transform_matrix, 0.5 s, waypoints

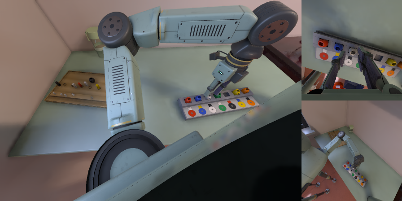R 340 -388 82, 0 0 -100, 1 -100 0, 35. Base. Head -27 57. Camera 218 -32 427, 48 -24 -84, -45 -89 0
matrix: 1.000 0.009 0.001 0.340 0.009 -1.000 0.001 -0.388 0.001 -0.001 -1.000 0.082; gripper: 0.035
base: 0.000 0.000 0.000
head: -0.469 0.998

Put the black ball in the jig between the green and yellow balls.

matrix: 0.986 -0.168 0.003 0.455 -0.168 -0.986 0.002 -0.244 0.003 -0.002 -1.000 0.093
